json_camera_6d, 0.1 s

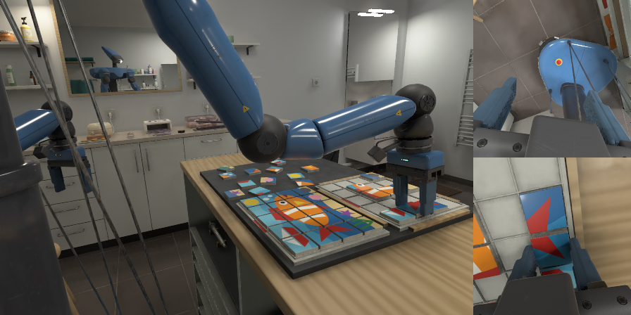R 393 104 590, 14 97 21, 36 15 -92, 47. L -490 92 801, 6 97 25, 97 1 -26, 94. Base. Camera 1172, -6 -97 -25
{"right": {"position": [0.393, 0.104, 0.590], "rotation": [0.922, -0.209, 0.325, 0.358, 0.147, -0.922], "gripper": 0.047}, "left": {"position": [-0.490, 0.092, 0.801], "rotation": [0.250, -0.256, 0.934, 0.966, 0.007, -0.257], "gripper": 0.094}, "base": [0.000, 0.000, 0.000]}

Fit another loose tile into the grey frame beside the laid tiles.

{"right": {"position": [0.393, 0.107, 0.591], "rotation": [0.929, -0.152, 0.338, 0.364, 0.203, -0.909], "gripper": 0.057}, "left": {"position": [-0.490, 0.092, 0.801], "rotation": [0.250, -0.256, 0.934, 0.966, 0.007, -0.257], "gripper": 0.094}, "base": [0.000, 0.000, 0.000]}
